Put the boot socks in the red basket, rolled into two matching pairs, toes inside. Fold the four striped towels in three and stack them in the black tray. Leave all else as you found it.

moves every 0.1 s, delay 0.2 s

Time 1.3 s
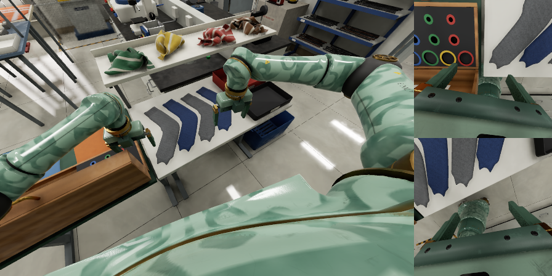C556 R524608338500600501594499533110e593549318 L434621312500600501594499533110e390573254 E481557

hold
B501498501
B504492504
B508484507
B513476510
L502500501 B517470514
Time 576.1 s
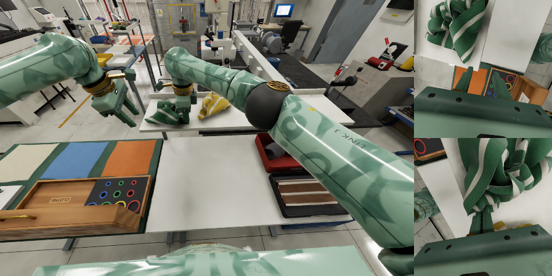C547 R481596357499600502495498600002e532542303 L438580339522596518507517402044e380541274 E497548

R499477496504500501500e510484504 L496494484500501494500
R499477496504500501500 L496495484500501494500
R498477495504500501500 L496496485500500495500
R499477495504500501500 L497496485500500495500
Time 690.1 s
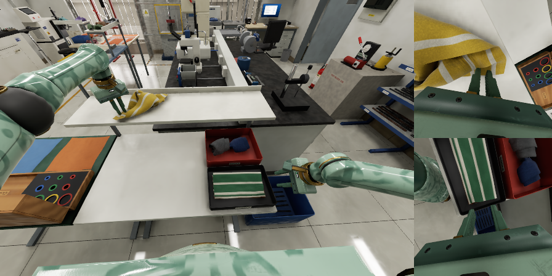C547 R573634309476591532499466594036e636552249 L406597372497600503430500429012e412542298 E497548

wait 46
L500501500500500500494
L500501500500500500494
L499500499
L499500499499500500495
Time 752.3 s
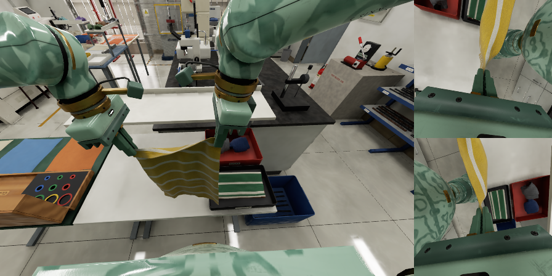C547 R508566300486599496495503600002e581489285 L455572298517598497504497400003e379522270 E497548

R497503495 L496503495499500500500
R493505491498499500500 L492506491498500500500
R489508487497499500500 L488508487497500500500
R488510485496500500500 L486510485496500500500
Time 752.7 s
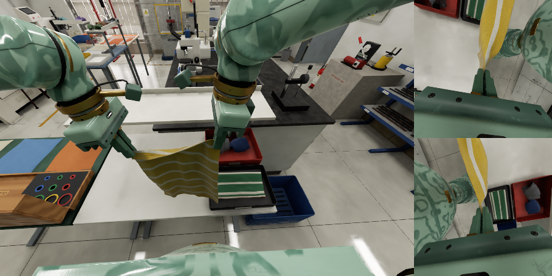C547 R507567299486599495495504600002e580489285 L454573296517598497504496400003e378523269 E497548

R488510484496500500500 L486510485496500500500
R488510484496500500500 L486511484496501500500
R488511484496499500500 L486510484496501500500
R487511485495499500500e486509510 L485510484496500500500
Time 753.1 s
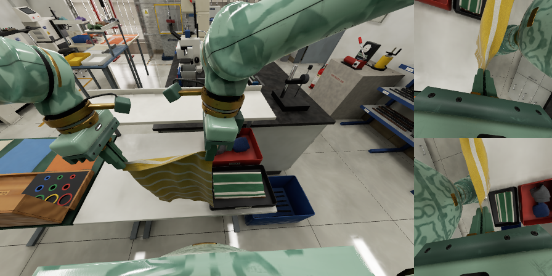C547 R501571293487599490495509599002e576490288 L448577290518598491504491401003e374526264 E497548

R487510485496500500500e488512512 L485510485496500500500
R488510485496500500500e488512511 L486511485496500500500
R489510485496500500500 L486511485496500500500
R489510486496500500500 L487511485496501500500
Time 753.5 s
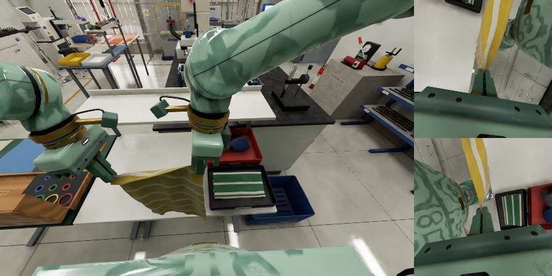C547 R496576287487598484494515599002e570493292 L442582284518597486504485401003e370530257 E497548

R490511487497500500500 L488511487496501500500
R492512490498499500500 L491512491
R495512493 L493512494
R497512496 L495512495
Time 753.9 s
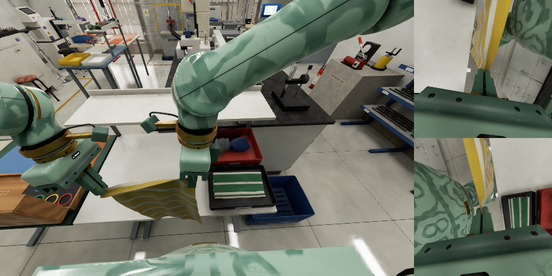C547 R491581281487597479494520598002e564496295 L436587278518596480503480402003e366534250 E497548

R498512497 L496511496
R498509497 L498509497
R498505498 L498506499
R500502500
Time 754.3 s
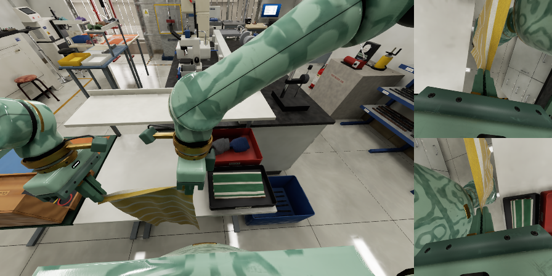C547 R490586279487597479493521598002e560499297 L434593277518596480503479402003e365537246 E497548

hold
hold
hold
hold
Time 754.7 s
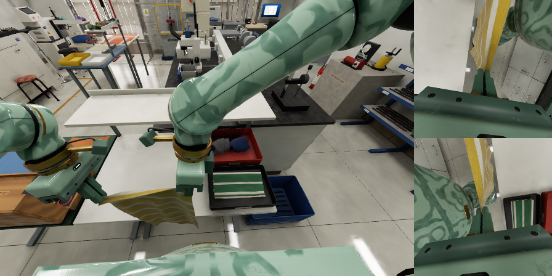C547 R489587279487597479493520598002e559499297 L434593276518596480503479402003e365537246 E497548

hold
hold
hold
hold
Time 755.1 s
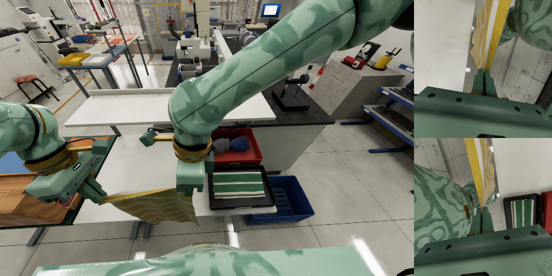C547 R489587279487597479493520598002e559499297 L434593277518596480503479402003e365537246 E497548

R500500499
hold
hold
hold
hold
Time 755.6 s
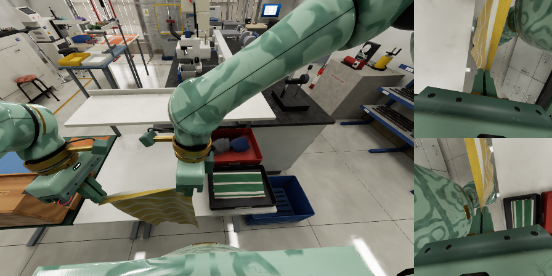C547 R489587279487597479493520598002e559499297 L434593277518596480503479402003e365537246 E497548

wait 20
R500502500 L500502499
R500506500 L500506500501500501500
R501512501501501500500 L500512500502500502500
R501516501502501500500 L500516501502500502500
R501519501503500500500 L500519501502500502500
R500519503503500500500 L500519503503500503500
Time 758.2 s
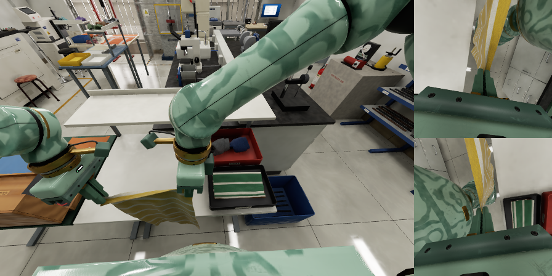C547 R489590279487597480494520598002e558500297 L434596277517597482503481402003e365538246 E497548

R500517507503500501500 L499517507504500503500
R500514512504500501500 L499514511504500503500
R500509519506500500500e495499499 L499509518505500503500
R499505525507501500500e496497498 L499505523506500503500
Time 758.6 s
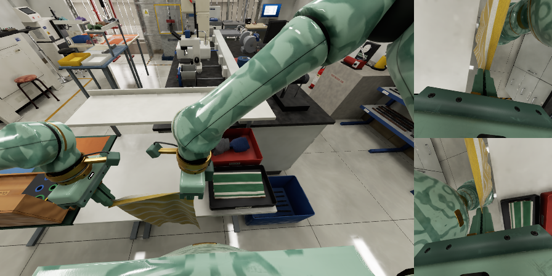C547 R490598281487598483494516599002e555503299 L434604278513598485504485401003e366540248 E497548

R498504528507501500500e498498499 L498504526507500502500
R498504529507500501500 L498504526507500502500
R499506528507500501500 L499506526507499502500
R499509527506501501500 L499509525507499502500
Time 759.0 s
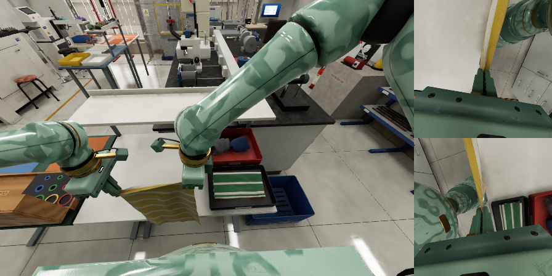C547 R489601292487599493495506600002e554503299 L433607289509599494504494400003e368541254 E497548

R499513526506501500500 L498512524506500502500e505502511
R498516525506500500500 L498516523506500501500e505503510
R498517524506500501500 L499518523506500500500
R499518524506500501500 L499518522506500500500
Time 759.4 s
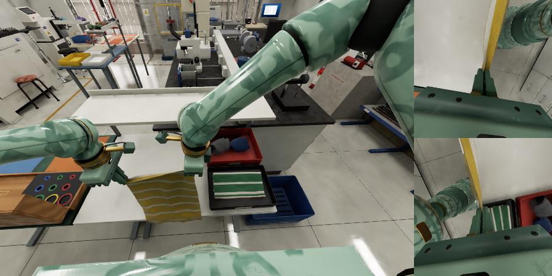C547 R489605303486599501495498600002e553506300 L432611298507600502505502400003e369542258 E497548

R499519524505501500500 L499518522505500501500
R499519524505501500500e496517506 L499519521505500501500
R499519523506500501500e503525509 L499520521506500500500
R498520521506500501500e506530510 L499520520506500500500
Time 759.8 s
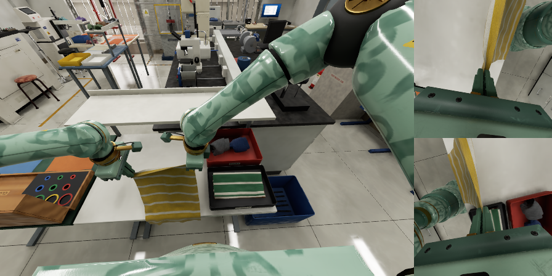C547 R488614314486599509496490599002e550514303 L432620309506599510505510401003e372546263 E497548

R498521520506501501500e506531509 L499520518506499500500
R499522520505501500500e504531508 L499521518505499500500
R499523519505500500500e501529505 L499523517505500500500e503507504
R498523519506500501500e501529504 L499523517506500500500e506512506
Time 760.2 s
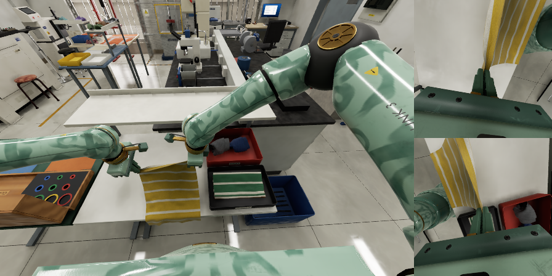C547 R487622322486598516496483599002e552524306 L432627317506598517505517402003e374550265 E497548

R498523519506500501500e501531503 L499522517506500500500
R499523519506501501500e499530502 L499522517505500500500
R498522520506501501500e501530500 L499521518505500499500
R499523518505500500500e500530499 L499522516505500499500
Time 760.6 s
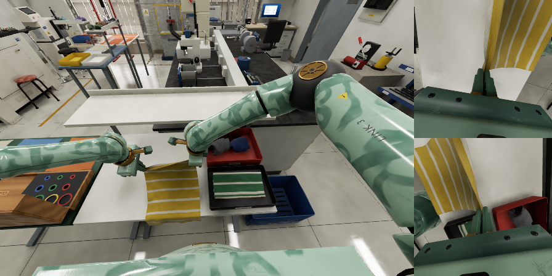C547 R487632331486596523497476597002e552537308 L431637324506597524505524403003e377555269 E497548

R499523518505500500500 L499521515506500500500
R498522517505500501500 L500521514505500500500
R498522516505500501500e496525496 L500520514505500500500
R499522515505500501500e497529495 L500520513505500500500
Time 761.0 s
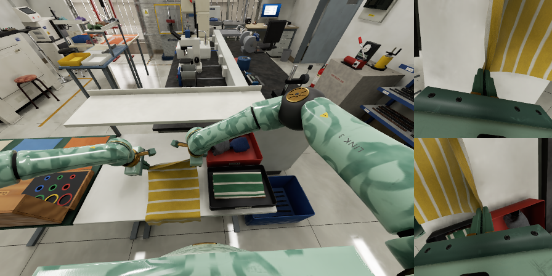C547 R487642339486594530497470595002e552549308 L431647332507595531506531405003e380561271 E497548

R499522515505501500500e496527493 L500519512505500499500
R499522515505501500500e493523492 L499519512505499499500
R498521514505500501500e490520493 L499518511504500500500
R499520514505500501500 L499516511504500500500
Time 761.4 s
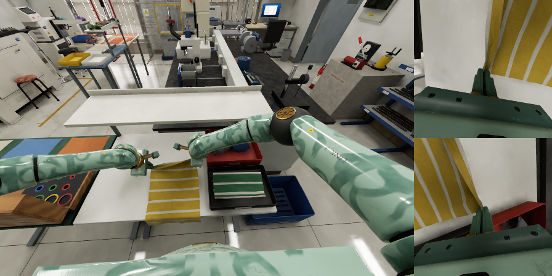C547 R486652346486592536498464593002e550560306 L431656338507592538506537407003e384566273 E497548

R499518513504500500500 L500513510504500500500
R499517511504501500500 L499512508504499501500
R499516510504501501500e493522489 L499511508504500501500
R499515509503500500500e493521488 L499510507503500500500
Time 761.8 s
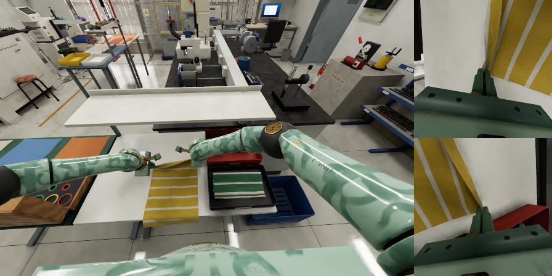C547 R486661352485590541498458591002e545568302 L430663342508590543506542410003e388571274 E497548

R500512507502500500500 L501507506502500500500
R500507505502500500500 L500504503502500500500
R500503502 L499502501
L500500500
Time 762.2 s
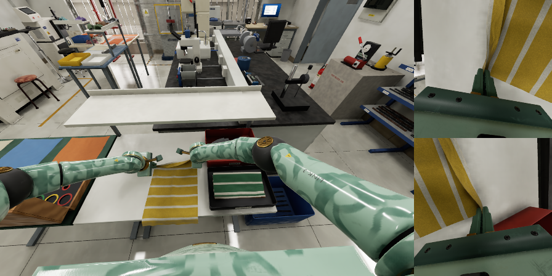C547 R486667355486588545498455589002e542576298 L430667346507588546506546411003e391575275 E497548

hold
hold
hold
hold
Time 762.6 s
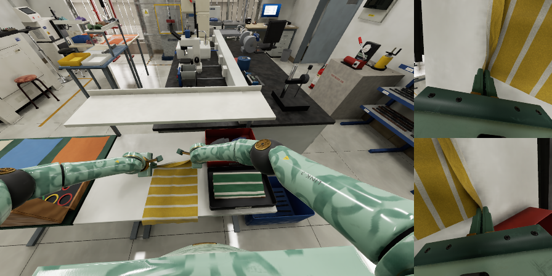C547 R486668356486588546498454589002e541577297 L430668346507588547506547412003e391575275 E497548

hold
hold
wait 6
R500500500501500500512 L500500500500500500511
hold
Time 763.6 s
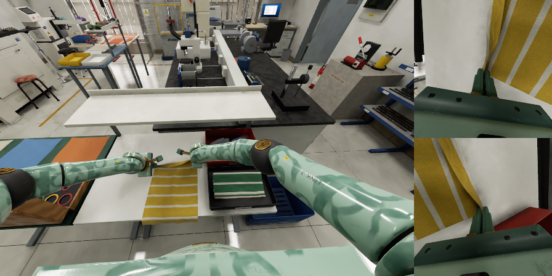C547 R486668356486588546498454589002e541577297 L430668346507588547506547412003e391575275 E497548

hold
hold
R500499500500500500512 L500499500500500500516
R500500502 L500498502
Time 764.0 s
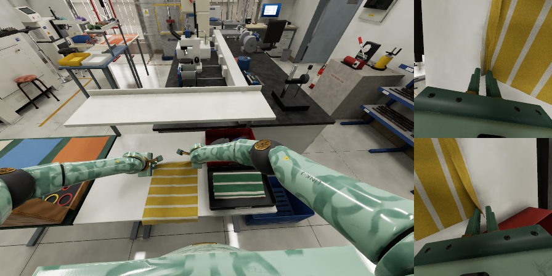C547 R486668356486587546498453588014e541577297 L430668346507588547506547412014e391575275 E497548

R500500503 L500497505500500500514
R500501504500501499500 L500496507
R500502505 L499495509500500500510
R500502505501500499500 L499492509
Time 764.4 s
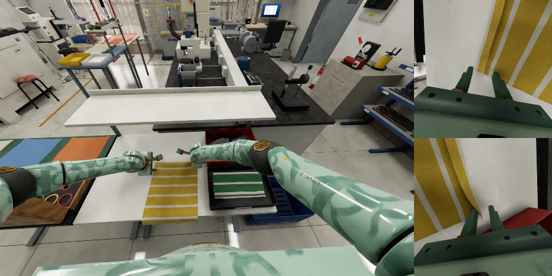C547 R486668357486588546498453588026e539578296 L430667348507588547506547412044e392575276 E497548

R500501506501500499503 L500488508500500500504
R500501506 L500485508
R499501505501500500500 L499484506
R499500506501500499500 L499483504
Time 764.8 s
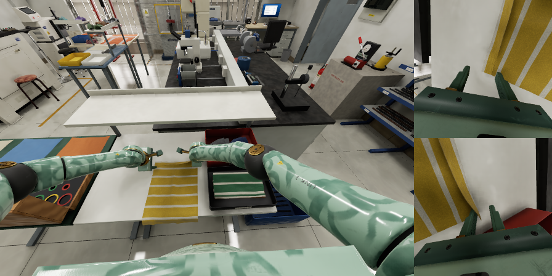C547 R486669360488587547498453588029e537579294 L430663351507588547506547412058e392573277 E497548

R499499506501501499495 L500485502
R500500504 L501488501
R500500502500500500497 L500493500
R500500502 L500496500
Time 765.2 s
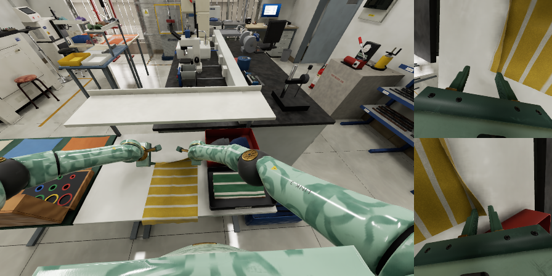C547 R486669362489587548498452588024e532581291 L430657353507588547506547412058e390570278 E497548

R500501501500500500495 L500497500
hold
hold
hold
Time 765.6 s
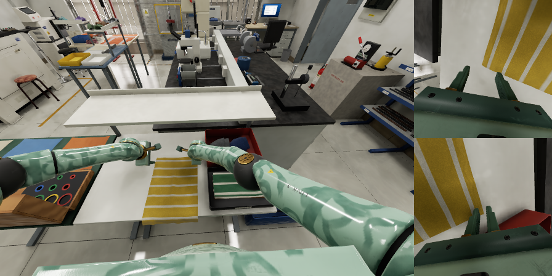C547 R485670363489587547498452588015e529582289 L430655353507588547506547412058e390569278 E497548

R500497499 L501499498
R500495497500500500506 L501498496499500500500
R501490495 L500497493498500500500
R502486493499499501509 L501497490498500500500
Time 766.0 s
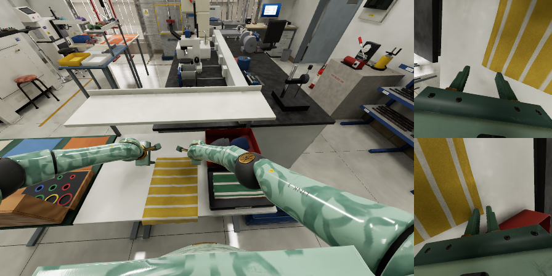C547 R485669362489587548498452588017e532581291 L430655352507588547506546412058e389568277 E497548

R502484491498499501500 L501497488497500500500
R502483490498500500505 L501496487497500500500
R501483488498500500500e515481513 L501496486497500500500
R501485485497500500506 L501497485496500500500
